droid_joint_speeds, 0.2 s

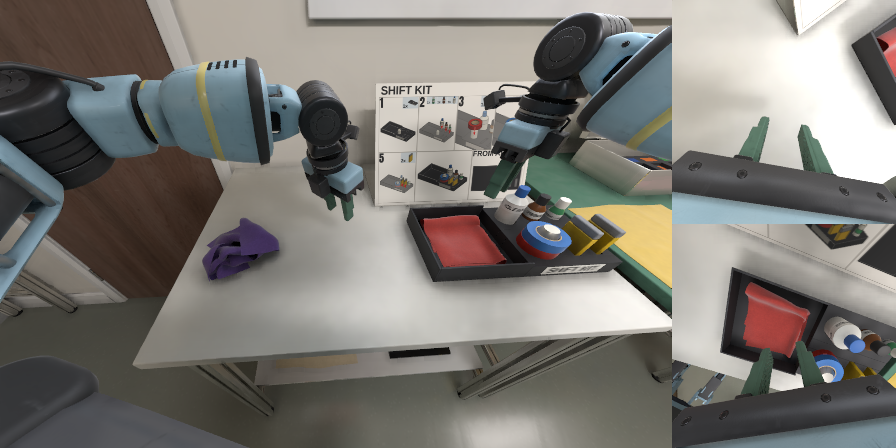R joints 136 21 -87 54 98 -104 -15, 650 -192 147, -5 3 -100, 76 -65 -5, 32. L joints 141 27 -103 90 99 -74 31, 595 103 80, 18 -11 -98, -51 -86 0, 40. Torso joints 301. Base. Head 14 43. Camera 227 20 387, 71 18 -68, 24 -97 0

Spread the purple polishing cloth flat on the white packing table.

[0.04, 0.09, 0.05, 0.16, 0.14, -0.09, 1.66, 0.71, 0.14, 0.61, -0.17, 0.52, -0.04, -0.21, 0.87, 0.63, 0.009, 0.000, 0.000, 0.00, 0.00, 0.00]
